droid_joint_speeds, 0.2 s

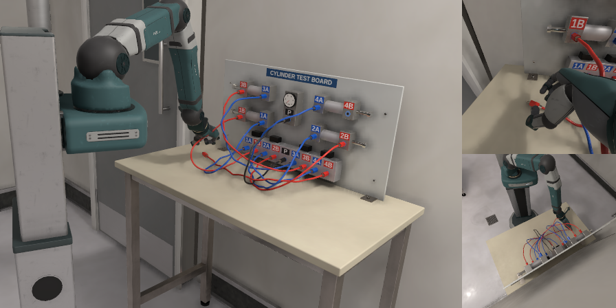R joints -43 65 96 -31 50, 508 467 903, -5 58 -81, 100 9 0, 21, tips 17 22 106, 17 72 108, 6 44 74. Torso joints 795. Base. Camera -115 -1030 1396, 43 85 -31, 90 -43 5

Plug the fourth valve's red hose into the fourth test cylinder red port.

[0.07, 0.19, -0.14, -0.11, 0.04, 0.85, 0.000, 0.020, 0.001, 0.001, -0.029, -0.001, 0.000, 0.000, 0.000, 0.000, 0.000, 0.000, 0.00]
